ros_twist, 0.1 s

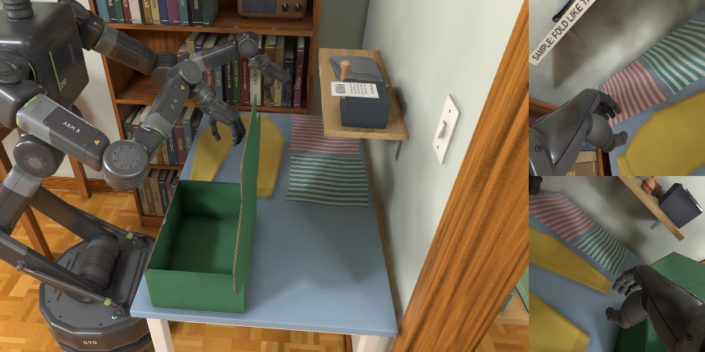R 507 -38 940, -1 0 -100, 100 -8 -1, 36, tips 15 21 124, 21 72 125, 4 72 125, -12 73 122, -28 75 109. L 667 281 895, 0 -1 -100, -100 2 0, 35, tips 15 -22 124, 21 -72 125, 4 -72 125, -12 -73 122, -28 -75 109. Base. Camera 605 -1078 1623, 1 78 -62, 100 0 1

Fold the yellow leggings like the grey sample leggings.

right_twist: {linear: {x: 0.052, y: 0.064, z: -0.088}, angular: {x: 0.00, y: 0.00, z: 0.00}}
right_gripper: {position: 0.036}
right_thumb: {thumb_x: 0.000, thumb_y: 0.000, thumb_z: 0.000}
right_index: {index_x: 0.000, index_y: 0.000, index_z: 0.000}
right_middle: {middle_x: 0.000, middle_y: 0.000, middle_z: 0.000}
right_ring: {ring_x: 0.000, ring_y: 0.000, ring_z: 0.000}
right_little: {little_x: 0.000, little_y: 0.000, little_z: 0.000}
left_twist: {linear: {x: -0.008, y: 0.004, z: -0.057}, angular: {x: 0.00, y: 0.00, z: 0.00}}
left_gripper: {position: 0.036}
left_thumb: {thumb_x: 0.000, thumb_y: 0.000, thumb_z: 0.000}
left_index: {index_x: 0.000, index_y: 0.000, index_z: 0.000}
left_middle: {middle_x: 0.000, middle_y: 0.000, middle_z: 0.000}
left_ring: {ring_x: 0.000, ring_y: 0.000, ring_z: 0.000}
left_little: {little_x: 0.000, little_y: 0.000, little_z: 0.000}
cmd_vel: {linear: {x: 0.000, y: 0.000}, angular: {z: 0.00}}
